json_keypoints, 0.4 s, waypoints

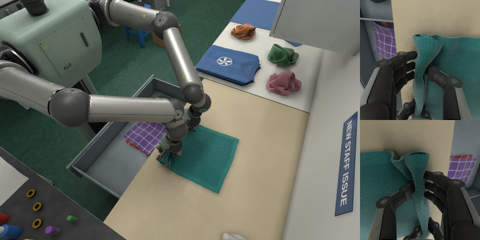R 567 -54 810, -24 2 -97, -97 0 24, 13, tips 0 -15 143, 23 14 146, 0 16 146, -23 14 146. L 562 93 808, -35 -2 -94, 94 0 -35, 9, tips 0 12 143, 23 -14 146, 0 -15 146, -23 -14 146. Base. Camera 832 -357 1592, -32 49 -81, 87 49 -4
{"right": {"points": [595.8, -57.3, 926.4, 582.6, -54.5, 806.0, 550.9, -54.4, 813.9], "thumb": [0.0, -14.5, 143.2], "index": [23.0, 14.2, 145.8], "middle": [0.0, 15.8, 146.2], "ring": [-23.0, 14.1, 146.0]}, "left": {"points": [603.2, 95.2, 920.5, 575.5, 92.7, 802.8, 547.8, 92.9, 813.0], "thumb": [0.0, 12.1, 143.0], "index": [23.0, -14.0, 145.9], "middle": [0.0, -15.1, 145.9], "ring": [-23.0, -13.8, 145.6]}, "base": [0.0, 0.0, 0.000]}

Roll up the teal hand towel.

{"right": {"points": [595.7, -57.9, 925.9, 576.3, -55.1, 807.1, 556.9, -55.0, 811.9], "thumb": [0.0, -11.9, 142.3], "index": [23.0, 13.1, 145.1], "middle": [0.0, 13.6, 145.5], "ring": [-23.0, 13.5, 145.9]}, "left": {"points": [602.5, 95.2, 920.4, 571.2, 92.8, 804.1, 552.4, 92.9, 810.9], "thumb": [0.0, 10.0, 142.2], "index": [23.0, -13.5, 145.8], "middle": [0.0, -12.1, 145.9], "ring": [-23.0, -13.6, 145.3]}, "base": [-0.6, 0.1, 0.000]}
